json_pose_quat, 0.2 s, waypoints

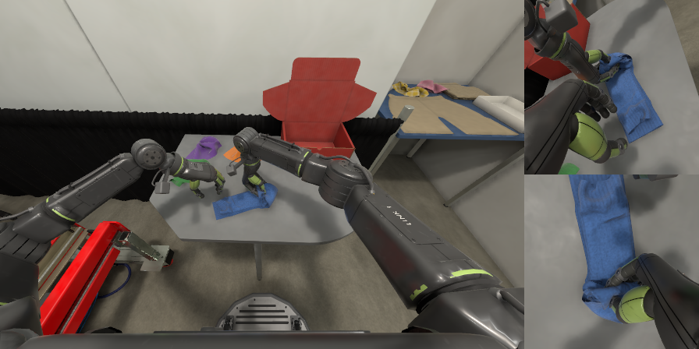R 488 -6 826, -32 -64 -70, 32 62 -72, 0, tips 10 51 119, 22 58 125, 4 62 127, -13 54 122, -28 55 110. L 452 177 879, 0 0 -100, -37 93 0, 40, tips 15 -19 124, 21 -75 125, 4 -74 125, -13 -75 122, -28 -77 109. Base. Head 0 48. Camera 102 2 1361, 67 0 -74, 0 -100 0
{"right": {"position": [0.488, -0.006, 0.826], "rotation": [0.088, -0.215, -0.896, 0.379], "gripper": 0.000, "thumb": [0.010, 0.051, 0.119], "index": [0.022, 0.058, 0.125], "middle": [0.004, 0.062, 0.127], "ring": [-0.013, 0.054, 0.122], "little": [-0.028, 0.055, 0.110]}, "left": {"position": [0.452, 0.177, 0.879], "rotation": [0.002, 0.187, -0.982, 0.000], "gripper": 0.040, "thumb": [0.015, -0.019, 0.124], "index": [0.021, -0.075, 0.125], "middle": [0.004, -0.074, 0.125], "ring": [-0.013, -0.075, 0.122], "little": [-0.028, -0.077, 0.109]}, "base": [0.000, 0.000, 0.000], "head": [-0.001, 0.837]}

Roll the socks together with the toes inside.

{"right": {"position": [0.491, 0.000, 0.819], "rotation": [0.084, -0.202, -0.900, 0.377], "thumb": [0.020, 0.077, 0.103], "index": [0.020, 0.035, 0.114], "middle": [0.004, 0.047, 0.119], "ring": [-0.013, 0.052, 0.121]}, "left": {"little": [-0.027, -0.077, 0.109]}}
